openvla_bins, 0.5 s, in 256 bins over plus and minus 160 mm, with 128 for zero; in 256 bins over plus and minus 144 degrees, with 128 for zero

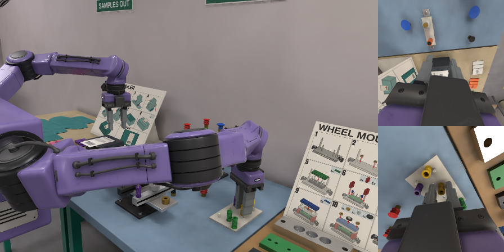R 156 232 848, -4 96 27, 39 26 -88, 25. L -266 -1 1098, -3 96 27, -87 10 -49, 38. Base. Camera 477, 4 -96 -27

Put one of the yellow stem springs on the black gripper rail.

128 128 127 128 128 128 0 128 128 128 128 128 128 103 128 128 128
